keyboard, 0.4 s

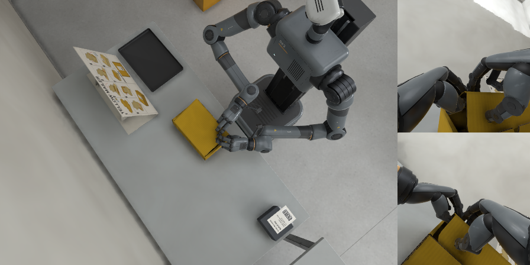R 111 1382 337, -51 73 -47, -46 -68 -57, 37, tips 16 18 123, 26 73 125, 6 71 125, -13 41 62. L 100 1382 296, -86 34 37, 49 73 48, 2, tips 13 -36 123, 24 -51 123, 6 -57 124, -14 -43 56. Base. Camera 1511, 0 97 22, 100 0 0

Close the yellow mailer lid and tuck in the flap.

R> d1 f5 w1 k1 j1 x2 thumb 0 -1 0 middle 0 1 -1 ring 0 0 2 L> d1 f3 w1 k1 j1 x2 thumb -1 5 2 index 0 -2 0 middle 0 -1 0
